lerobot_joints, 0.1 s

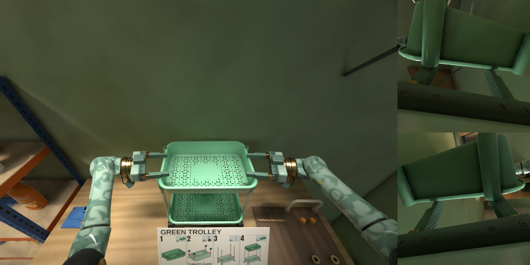R joints 27 40 -29 74 148 -77 -70, 487 -201 1225, 24 95 -18, -97 24 -2, 84. L joints 22 2 15 78 113 -114 -44, 489 134 1225, 24 -95 -19, 97 24 2, 84. Torso joints 637. Base. Head 0 38. Camera 93 0 1689, 79 0 -61, 0 -100 0
{"right_j1.pos": 26.9, "right_j2.pos": 39.7, "right_j3.pos": -29.2, "right_j4.pos": 73.5, "right_j5.pos": 148.2, "right_j6.pos": -76.6, "right_j7.pos": -70.2, "right_grip.pos": 77, "left_j1.pos": 22.3, "left_j2.pos": 1.7, "left_j3.pos": 15.0, "left_j4.pos": 78.3, "left_j5.pos": 113.1, "left_j6.pos": -114.2, "left_j7.pos": -43.9, "left_grip.pos": 77, "t1.pos": 637.0, "forward.pos": 0.0, "left.pos": 0.0, "turn_left.pos": 0.0, "pan.pos": 0.1, "tilt.pos": 37.8}

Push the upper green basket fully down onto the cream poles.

{"right_j1.pos": 25.9, "right_j2.pos": 38.6, "right_j3.pos": -28.0, "right_j4.pos": 72.8, "right_j5.pos": 146.6, "right_j6.pos": -76.1, "right_j7.pos": -74.0, "right_grip.pos": 77, "left_j1.pos": 22.4, "left_j2.pos": 1.0, "left_j3.pos": 16.0, "left_j4.pos": 76.6, "left_j5.pos": 111.2, "left_j6.pos": -114.0, "left_j7.pos": -48.8, "left_grip.pos": 76, "t1.pos": 635.8, "forward.pos": -0.1, "left.pos": 0.0, "turn_left.pos": 0.0, "pan.pos": 0.0, "tilt.pos": 37.8}
